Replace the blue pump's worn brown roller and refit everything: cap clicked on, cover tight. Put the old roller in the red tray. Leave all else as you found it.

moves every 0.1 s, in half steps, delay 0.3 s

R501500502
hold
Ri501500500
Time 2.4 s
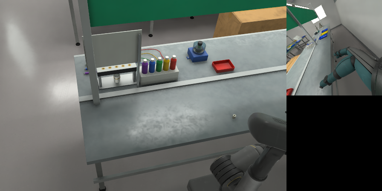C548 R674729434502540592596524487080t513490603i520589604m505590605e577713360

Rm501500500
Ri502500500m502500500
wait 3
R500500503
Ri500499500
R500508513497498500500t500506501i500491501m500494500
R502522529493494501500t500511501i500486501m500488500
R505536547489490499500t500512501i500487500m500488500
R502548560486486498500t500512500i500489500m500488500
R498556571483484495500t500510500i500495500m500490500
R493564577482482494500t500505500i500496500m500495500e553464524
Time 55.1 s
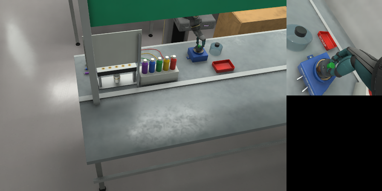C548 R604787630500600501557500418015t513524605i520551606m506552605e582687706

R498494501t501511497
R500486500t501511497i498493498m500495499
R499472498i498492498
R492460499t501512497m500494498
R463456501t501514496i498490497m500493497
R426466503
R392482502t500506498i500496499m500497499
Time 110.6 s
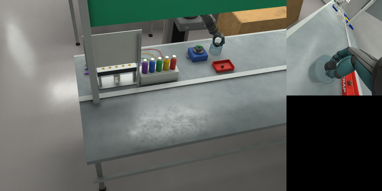C548 R639793644500600500599500486027t513517605i520557605m505557606e569700691

Rt500508499m500495499
R500496500
R500480500
R500458500
R499422498500498500500
R495392497501494502500e516456556
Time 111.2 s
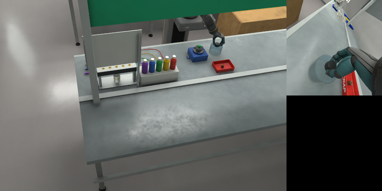C548 R639793644500600500599500486026t513519605i520557605m505557606e569700691

R478376489501476502500t501510498m500495498e506470546
R458376482502452499500t501511498i500495499m500494498e492494519
R434404471502424499500t501512497e472530474
R415436463502406499500i499494499
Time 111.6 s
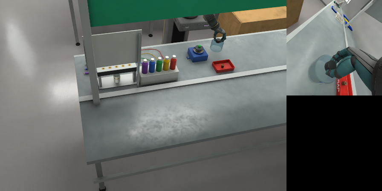C548 R638781644500600499599500487026t513519605i520557605m505557606e570695698

R404472459501396502500
R402492458501392502500i499494498
R404504459501390502500
R408514461501394502500
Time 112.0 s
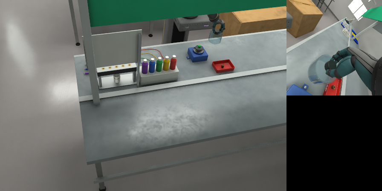C548 R629763640501600499597500525025t513519604i520557605m505557606e567697697

R420536467501408502500
R436558474501426502500
R461566483501454502500
R481560492
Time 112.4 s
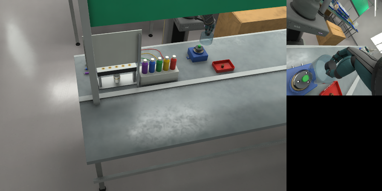C548 R612763633501600500563500578025t513519604i520557605m505557606e568710682

R493538498
R498518501
R500504500
hold
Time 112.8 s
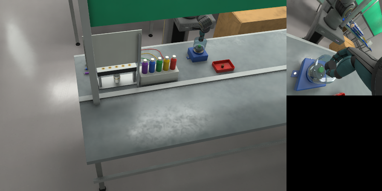C548 R604772629501600501534499594025t513519604i520557605m505557606e570718676

hold
R500508500
R501514502
R501520502
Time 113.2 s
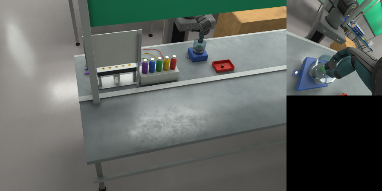C548 R604775630500600500533500594025t513519604i520557605m505557606e570718676

R501520502
R500516500
R500510500
hold
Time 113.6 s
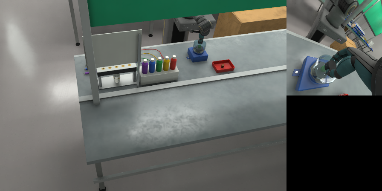C548 R604777630500600500533500594025t513519604i520557605m505557605e570719675

R500502500
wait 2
R499500498500522500500t501519495i499491498m500491496
R499500498500550500500t502525492i498488497m499487495
R499502498500586500500t502526491i498487496
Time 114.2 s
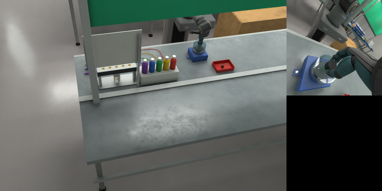C548 R604779630500600500533500594025t513519604i520557605m505557605e569720675

R500502500500610500500t503526491i498486496m499486494e441468557
R500500500500626500500
R499500498500632500500
R499500498500634500500
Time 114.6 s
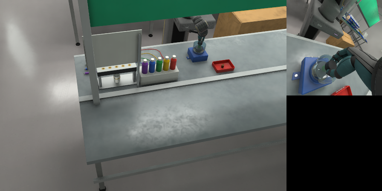C548 R604779630500600500555500583023t512520604i520557605m505556605e566718678

R499500498500634500500
R500500500500634500500
R500500500499634498500
R500500500499634498500
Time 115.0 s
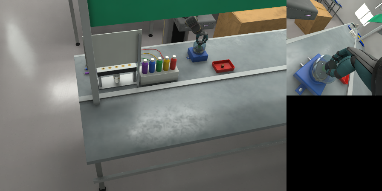C548 R604779630500600500598500521023t512520604i521556605m504556605e557709692

R498502501500628500500
R498502501500606500500
R498502501500582500500
R498502501500564500500
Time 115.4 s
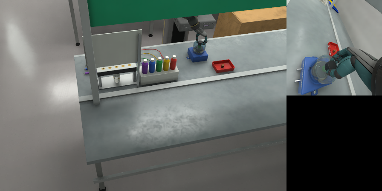C548 R604779630500600500583500444023t512520604i521556605m504555605e563694707

R498502501500558500500
R498502501501554502500
R500502500501548502500
R501500502500542500500
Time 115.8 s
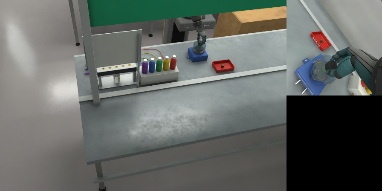C548 R604780630500600500540500408023t512520604i521556605m504556605e581685713

R501500502500538500500t505526491m501487495
R501500502500536500500
R501500502501536502500
R501500502501536502500
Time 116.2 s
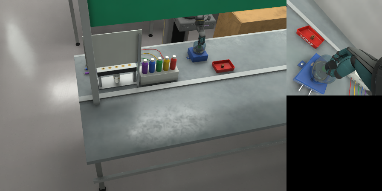C548 R604780630500600500510500401023t512520604i521556605m504556605e593683715

R501502502501544502500
R500502500501572502500
R502502499501602502500
R502500499500624503500t506526491i497486495m499485494
